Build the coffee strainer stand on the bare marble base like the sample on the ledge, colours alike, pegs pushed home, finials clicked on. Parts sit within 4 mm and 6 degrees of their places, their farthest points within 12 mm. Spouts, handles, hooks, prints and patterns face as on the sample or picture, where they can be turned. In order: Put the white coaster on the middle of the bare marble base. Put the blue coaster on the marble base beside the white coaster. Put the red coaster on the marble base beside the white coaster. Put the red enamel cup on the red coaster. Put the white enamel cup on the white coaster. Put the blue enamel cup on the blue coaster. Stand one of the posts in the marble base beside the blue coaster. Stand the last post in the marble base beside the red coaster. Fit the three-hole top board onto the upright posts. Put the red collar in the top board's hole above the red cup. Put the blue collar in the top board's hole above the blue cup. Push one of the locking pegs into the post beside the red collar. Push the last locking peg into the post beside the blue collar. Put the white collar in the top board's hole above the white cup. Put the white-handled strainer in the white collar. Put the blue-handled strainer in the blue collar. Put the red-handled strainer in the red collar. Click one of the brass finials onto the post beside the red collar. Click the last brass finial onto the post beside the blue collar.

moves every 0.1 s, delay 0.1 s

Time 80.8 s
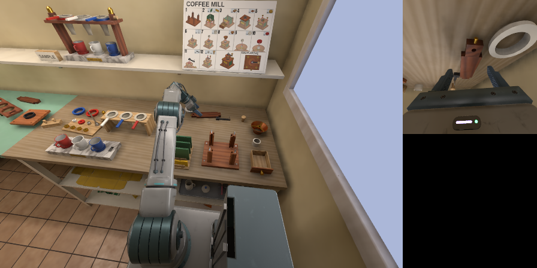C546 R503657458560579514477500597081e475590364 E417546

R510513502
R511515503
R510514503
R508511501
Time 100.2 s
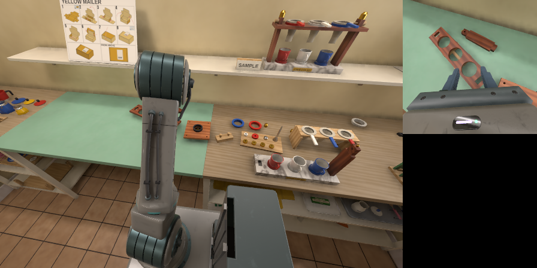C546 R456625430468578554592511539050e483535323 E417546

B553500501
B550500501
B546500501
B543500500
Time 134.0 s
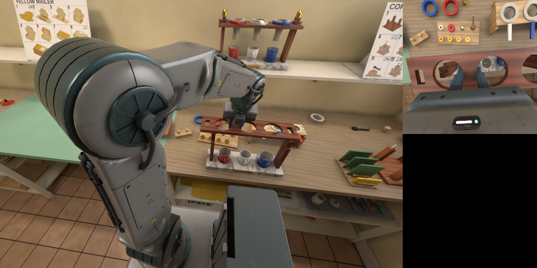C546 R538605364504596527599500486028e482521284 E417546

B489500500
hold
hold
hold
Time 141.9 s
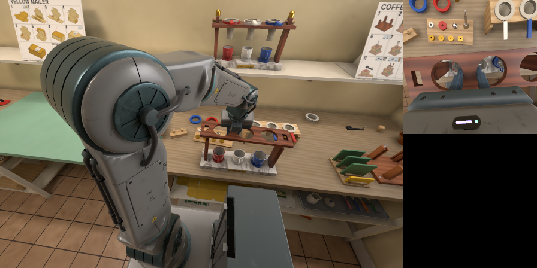C546 R538613364507596528599496487029e483521286 E417546

R500510500
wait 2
R501508499
R502507499498499498500
R503505498
R503503498
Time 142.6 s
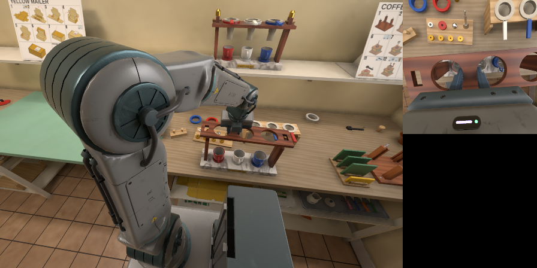C546 R538613363508596528599496487029e483521285 E417546

R505503498
R507503498
R505505498499499497500
R503506499
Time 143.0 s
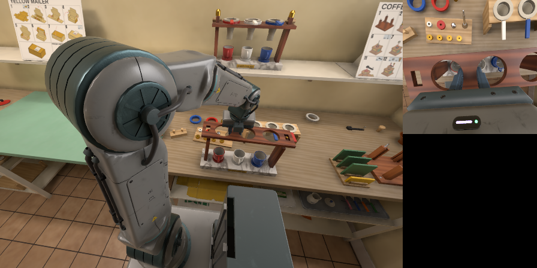C546 R540613363508596528599496487029e483521286 E417546

R502508499499499496500
R502509499
R501509499498500497500
hold
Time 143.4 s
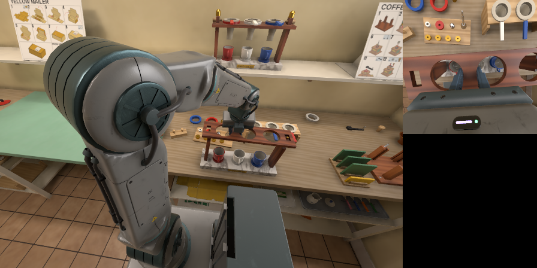C546 R540613363510596528599493487029e483521286 E417546

hold
R499508499
R497506500
R496505500499500498500
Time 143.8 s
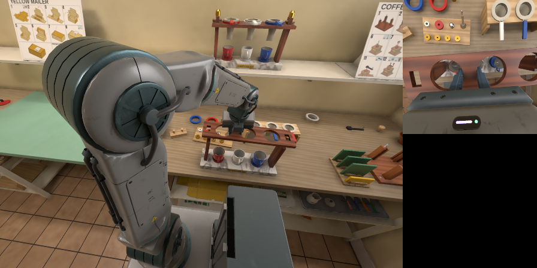C546 R540613363510596527599493487029e483521286 E417546

R496503500
R496503501
R496503501
R496505501499500497500
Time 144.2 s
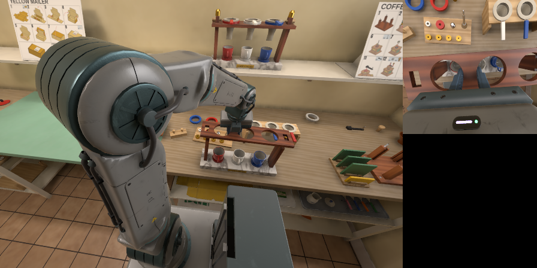C546 R538613363510596527599493487029e482521285 E417546

R498507500
R500508500499499497500
R500509500498500497500
R500510500
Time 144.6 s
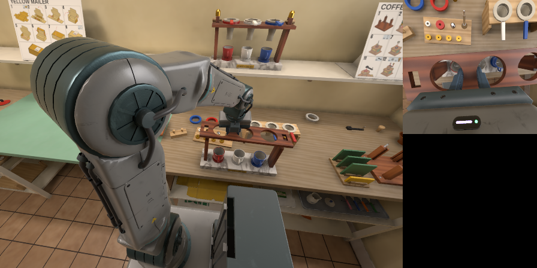C546 R538613363513595527599490487030e482521284 E417546

hold
hold
R501508499499499499500
R502506499
R503505498
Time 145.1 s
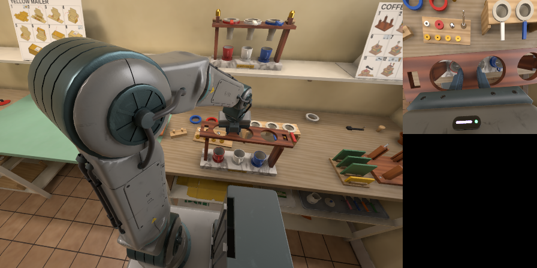C546 R538613363514595527599490487030e482521284 E417546

R504503498498499498500
R505503498
R507503498499499498500
R506505498499499497500
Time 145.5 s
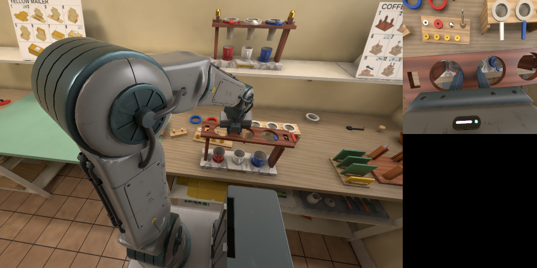C546 R539613363513595526599490487030e482521284 E417546

R503507499
R501508499499499496500
R501509499
hold
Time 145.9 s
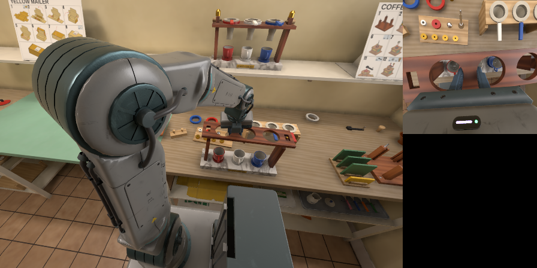C546 R540614363516595527598487488030e482521284 E417546

hold
R500505499
R500502499499499500500
R500498500500499501500
R500495500501500502500
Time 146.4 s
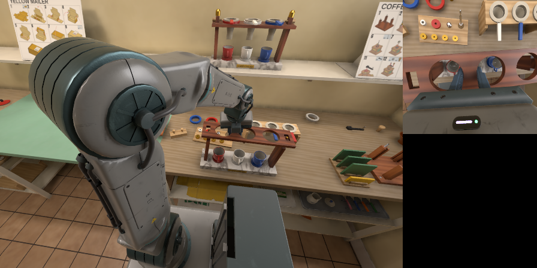C546 R540613363516595527598487488030e482521284 E417546

R500495500
hold
hold
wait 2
R504500500499500499500
